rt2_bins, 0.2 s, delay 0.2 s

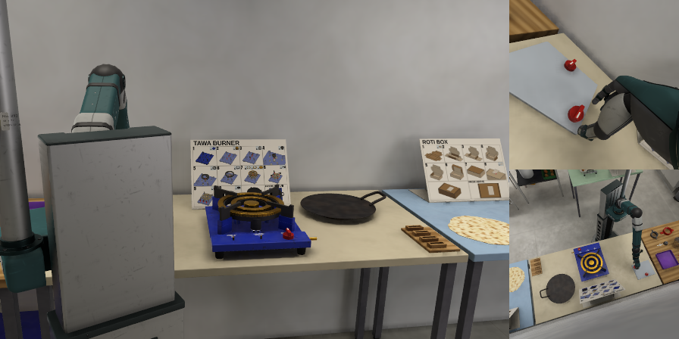R 636 -264 886, 0 0 -100, 90 -44 0, 34, tips 15 13 124, 15 80 125, 6 44 74. Base. Camera -970 248 1464, 79 -55 -26, -56 -83 3

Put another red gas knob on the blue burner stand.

0 129 128 119 128 128 129 163 128 128 128 128 128 128 128 128 128 128 128 128
